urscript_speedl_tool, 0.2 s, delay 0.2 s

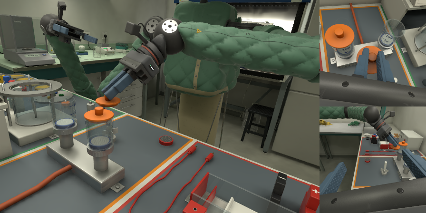R -282 44 786, 78 13 -62, -58 -26 -78, 110. L -111 151 476, -68 64 -36, -48 0 88, 16. Camera 333, 2 35 94, 100 -7 0

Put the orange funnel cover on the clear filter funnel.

speedl(in_tool([-0.002, 0.001, -0.002, 0.00, 0.00, 0.00]), a=5) # right
rq_move(0) # right
speedl(in_tool([0.082, 0.051, 0.041, -0.18, 0.01, 0.16]), a=5) # left
rq_move(229) # left
